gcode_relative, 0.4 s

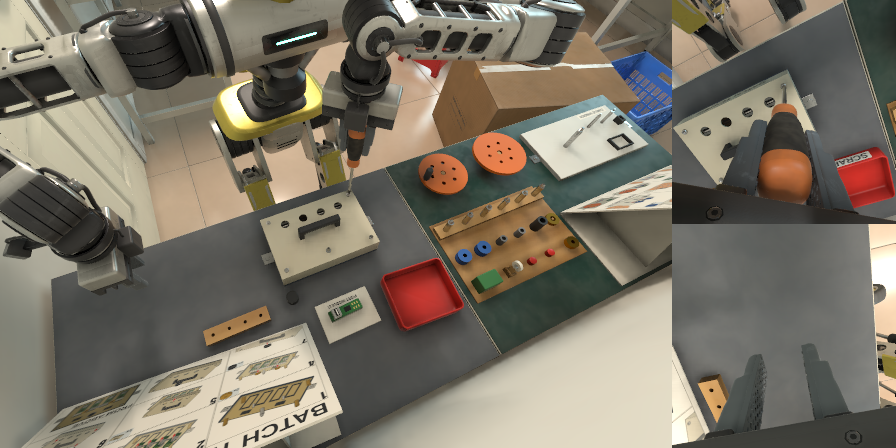R 292 -391 912, 0 0 -100, -100 9 0, 30. L 283 27 1008, 1 0 -100, 69 73 0, 29. Base. Camera 606 -212 1451, -40 26 -88, 48 88 5

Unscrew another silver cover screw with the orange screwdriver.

T2 G91 G1 X0.3 Y-0.3 Z-7.3 A0.0 B-0.1 C10.7 S1.3
